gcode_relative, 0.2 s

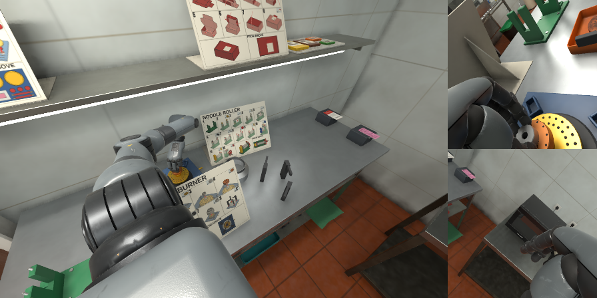R 511 -329 587, 0 0 -100, 100 0 0, 96, tips 17 -13 122, 29 106 123, 6 107 125, -18 107 121. L 234 670 119, 0 0 -100, 64 77 0, 19, tips 17 -29 123, 25 -66 124, 6 -63 124, -14 -42 57. Base. Head 54 43. Camera 98 69 768, 43 60 -68, 81 -58 0

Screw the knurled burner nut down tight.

T2 G91 G1 X0.7 Y1.2 Z-0.5 A0.0 B0.2 C0.5 S17.8
T2 M100 (thumb) -1.5 20.1 7.0
T2 M100 (index) 1.0 -12.0 3.5
T2 M100 (middle) 0.0 -12.0 5.0
